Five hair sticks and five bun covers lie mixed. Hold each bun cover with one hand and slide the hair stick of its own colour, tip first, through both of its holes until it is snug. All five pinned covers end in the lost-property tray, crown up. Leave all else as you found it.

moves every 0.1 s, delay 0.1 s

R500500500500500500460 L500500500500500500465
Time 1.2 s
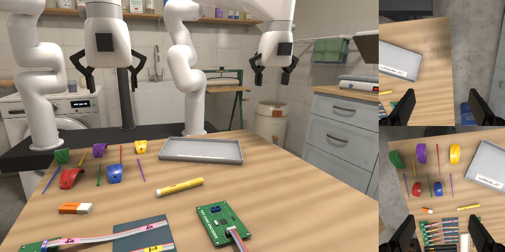C519 R453521379500600500597500523089e364457438 L567523426500600500597500523089e489453498

R498503500500506500460 L493502500500505500500
R494507501500514500460 L482506499500514500500
R490512502500524500460 L469511497500525500500
R488515502500532500461 L460515496500533500500
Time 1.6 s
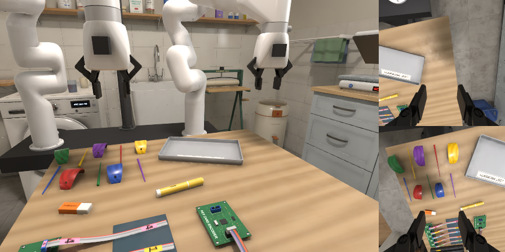C519 R450525379500600500600500499032e363456440 L558526425500600500600500498054e486454501

R486518502500537500500 L454517496500537500500
R485519502500539500500 L452517496500539500500
R486517503500539499500 L452517496500539500500
R485519503500539500500 L452517496500539500500
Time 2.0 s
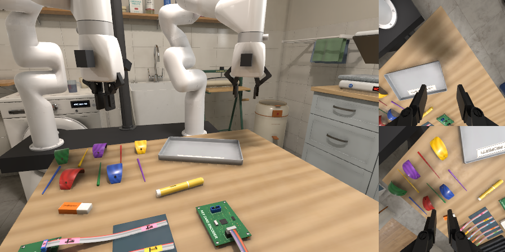C519 R445532380500600500588500452020e359454443 L541533423500600500587500451054e481457511

R484518501500539500500 L451518496500539500500
R485519502500539500500 L452518496500538501500
R485518502500539500500 L452518496500538501500
R485519503500539500500 L451517496499539501500
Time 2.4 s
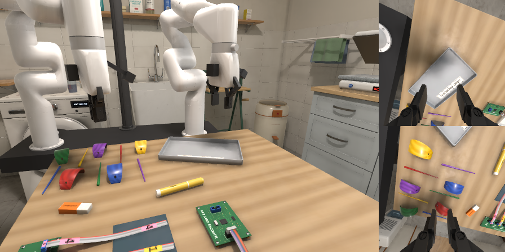C519 R438540381500600500548501412020e357453445 L521540421500600501548500412054e482459519

R485518502499539500500 L451517496499539500500
R485519503500540500500 L451517496500540500500
R485519502500539500500 L452518496500539501500
R485518501500539500500 L452517496500538501500
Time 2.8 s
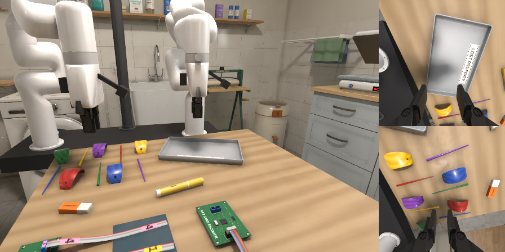C519 R432547381500600500493500400020e354453447 L501547419501600500492500400054e488459522

R485520503500539500500 L451518496500539501500
R485518502499539499500 L452517495500539501500
R485519503500539500500 L452518496499539501500
R486518503500539500500 L452517495499538501500
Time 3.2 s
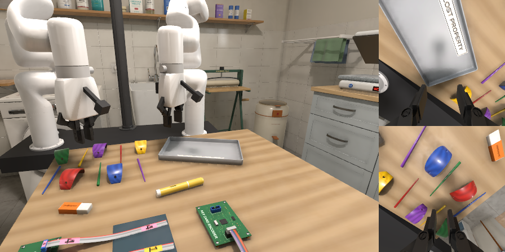C519 R426555383500600500440500420020e353452448 L480554418500600500440500420054e494455516

R485518502500539500500 L453517495500538500500
R485518502500537500500 L454516495499537500500
R488515501500531500500 L461514497499531501500
R491512502500524500500 L469511497500524501500
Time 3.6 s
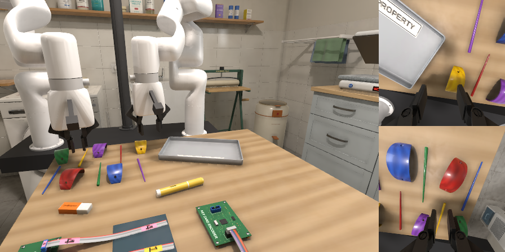C519 R420562383500600500408500461020e352452448 L462561416501600500408501461054e497452504

R495506501500515500500 L481506497500515501500
R498503501500506500500
R500500500
hold
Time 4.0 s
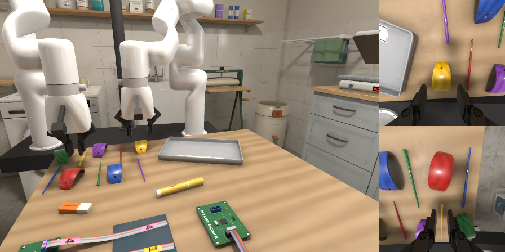C519 R419564384500600500404500474020e352452448 L457563415500600500403500474054e497452500

hold
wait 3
L501500500
hold
hold
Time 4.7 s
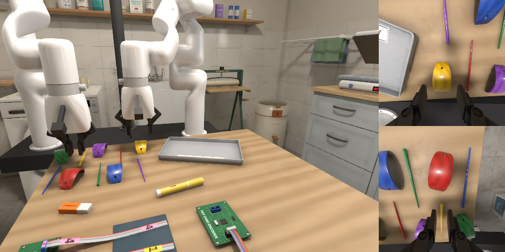C519 R419564384500600500404500473020e352452448 L457563415500600500404500473054e497452500

hold
R500508500 L500505500
R500516500 L499511500
R499522501500500500500 L500515501
R500520501 L500512500
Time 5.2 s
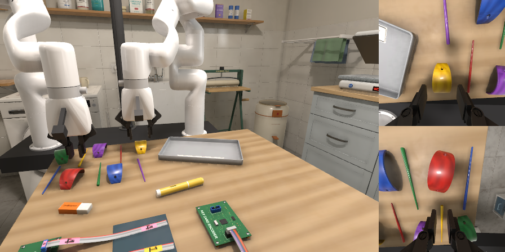C519 R419568384500600500404500473020e354453446 L457566415500600500404500474054e497452497

R500516501 L500509500
R500511500 L500507499
R500505499
R500503500 L500502500
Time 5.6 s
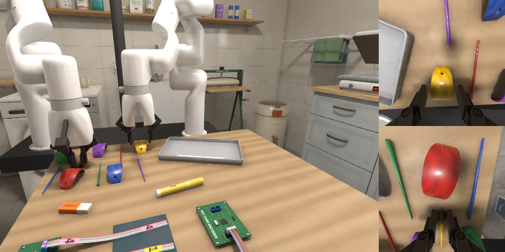C519 R419574384500600500404500473020e356454443 L457570415500600500404500474054e497452495

hold
hold
R500500500500500500480 L500500500500500500460
L500500500500500500460
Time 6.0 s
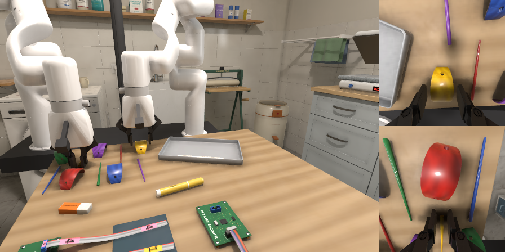C519 R419574384500600500404500473018e356454443 L457570415500600500404500473053e497452495

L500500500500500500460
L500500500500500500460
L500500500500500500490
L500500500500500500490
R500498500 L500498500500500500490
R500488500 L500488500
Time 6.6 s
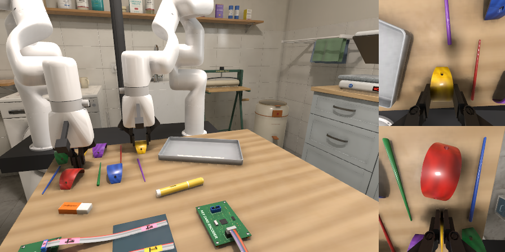C519 R419574384500600500404500473005e356454443 L457570415500600500404500473039e497452495

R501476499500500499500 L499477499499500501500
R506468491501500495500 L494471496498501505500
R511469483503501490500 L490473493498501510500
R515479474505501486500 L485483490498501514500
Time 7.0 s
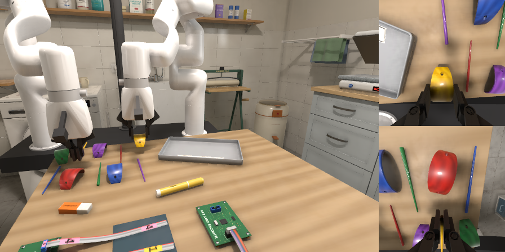C519 R420565382505600501404505473005e352452447 L456561414495600498403495474039e498452503

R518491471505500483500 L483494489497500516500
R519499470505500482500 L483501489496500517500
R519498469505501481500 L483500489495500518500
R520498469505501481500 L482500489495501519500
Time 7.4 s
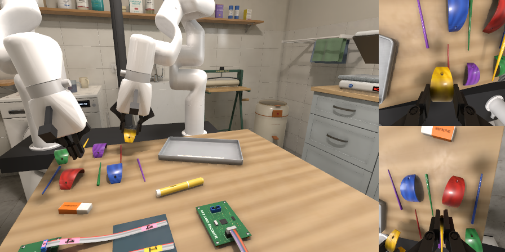C519 R428560370528596508408529475005e356454440 L449557410473596493407472476039e499452501

R519499469505501481500 L483500488496501518500
R519497469505501481500 L483501489496500518500
R519498470505501481500 L483500488495500518500
R518499474505501482500 L484500489495500517500
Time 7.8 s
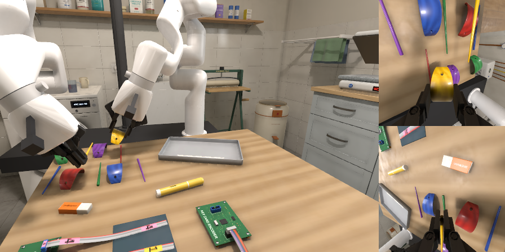C519 R436559357552584514418554479005e360459428 L441558405449585488417448479039e500452495

R516498480504501483500 L484499489496500515500
R508499495503501488500 L488500492497500512500
R501500510501500493500 L491499494498500509500
R500500513 L495500497499500505500
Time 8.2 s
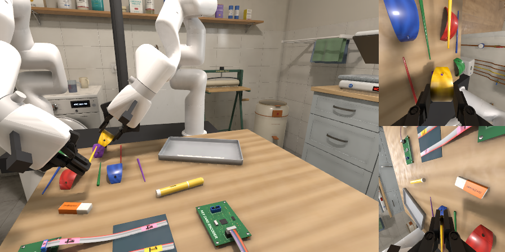C519 R441559352568572518430570483005e359461423 L436557401434573484429432483039e500452490

R500500505
L501500500500500501500
R500501500501500500500
R500500500
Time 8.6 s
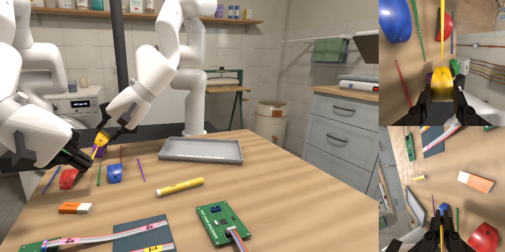C519 R441559354568571518431571483005e359460424 L435557400431571483431429483039e500452489

hold
hold
hold
L499500500
hold
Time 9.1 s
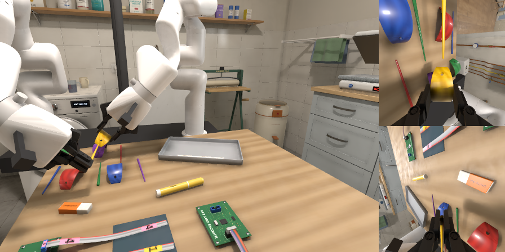C519 R441558354568571518431571483005e359461424 L435557400431571483432429483039e500452489

hold
hold
R499501508500501500500
R497501514
R497500516500501500500
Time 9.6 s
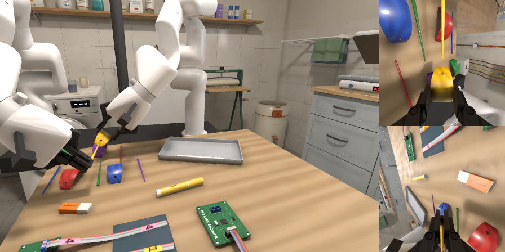C519 R440559356569571518431571484005e359459426 L435557400431571484431429483039e500452489

R497500513 L500500500
R497500513
R498501514
R496500517
